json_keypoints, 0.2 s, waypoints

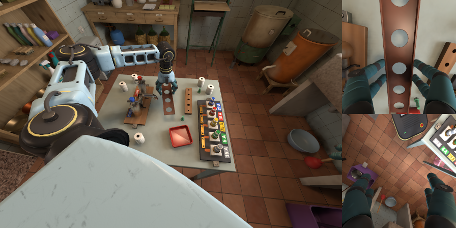R 388 -321 255, 0 0 -100, 38 93 0, 112, tips 19 -66 131, 19 66 131, -19 66 131, -19 -66 131. L 484 333 61, -1 0 -100, 66 -76 -1, 53, tips 19 35 131, 19 -34 131, -19 -34 131, -19 35 131. Base. Head 35 57. Camera 111 40 543, 44 31 -84, 57 -82 0
{"right": {"points": [388.2, -320.5, 374.6, 363.2, -381.7, 254.7, 412.8, -259.7, 254.4], "thumb": [18.6, -65.9, 131.2], "index": [18.6, 65.7, 131.2], "middle": [-18.6, 65.7, 131.2], "ring": [-18.6, -65.7, 131.2]}, "left": {"points": [485.0, 332.3, 180.9, 507.9, 305.1, 60.7, 460.2, 360.1, 61.2], "thumb": [18.5, 35.0, 130.8], "index": [18.6, -33.9, 131.0], "middle": [-18.6, -33.8, 130.9], "ring": [-18.6, 35.2, 131.2]}, "base": [0.0, 0.0, 0.000], "head": [0.610, 0.995]}

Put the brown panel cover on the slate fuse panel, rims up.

{"right": {"points": [388.1, -320.8, 374.5, 363.0, -382.0, 254.6, 412.6, -260.0, 254.4]}, "left": {"points": [482.2, 310.5, 209.7, 499.7, 288.6, 89.5, 462.6, 332.9, 89.9], "thumb": [18.5, 24.4, 129.6], "index": [18.6, -17.6, 128.3], "middle": [-18.6, -17.5, 128.1], "ring": [-18.6, 19.4, 129.0]}, "base": [-0.2, 0.1, 0.000]}
